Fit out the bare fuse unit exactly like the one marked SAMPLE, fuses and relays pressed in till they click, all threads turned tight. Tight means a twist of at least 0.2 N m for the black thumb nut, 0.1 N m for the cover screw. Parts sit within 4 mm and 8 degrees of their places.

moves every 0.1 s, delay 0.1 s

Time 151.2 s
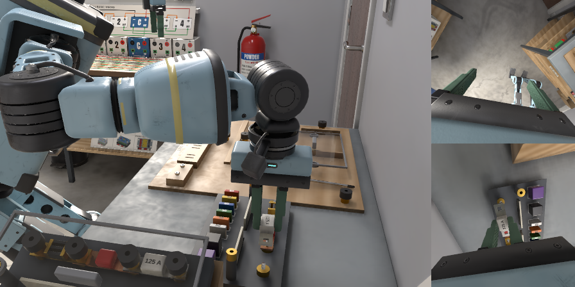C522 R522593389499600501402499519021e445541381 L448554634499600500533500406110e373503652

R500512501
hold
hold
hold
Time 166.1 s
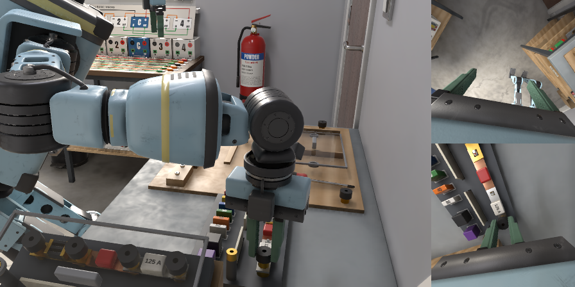C522 R520599381500600500590500457023e443541381 L448554635499600500533500406110e373503652

R500500500500551500500
R500500500500551499500
R500500500500551499500
R500501500500551500500e501503499
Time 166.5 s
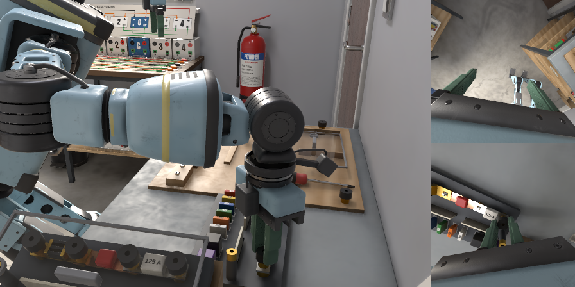C522 R520599381500600500535500406023e443541381 L448554634499600500533500406110e373503652

R500501501500551500500
R500501501500551500500
R500501501500551500500
R500501501500551500500
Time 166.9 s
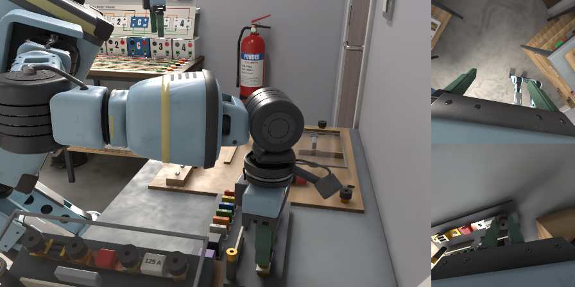C522 R520599381500600500460500408023e443541381 L448554634499600500533500406110e373503652

R500501501500550499500
R500501501500550499500
R500501501500551500500
R500501501500551500500
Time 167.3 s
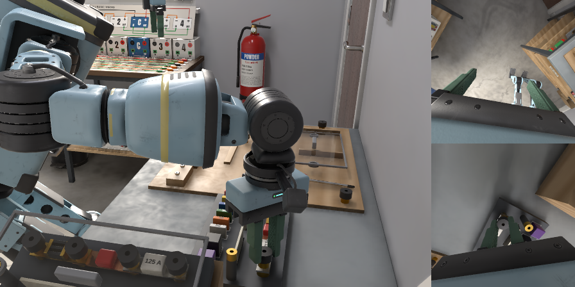C522 R520599381500600500408500461023e443541381 L448554634499600500533500406110e373503652

R501501501500551499500e500503500 Le500500501
R501501501500551499500
R501501501500551499500
R501501501500551499500
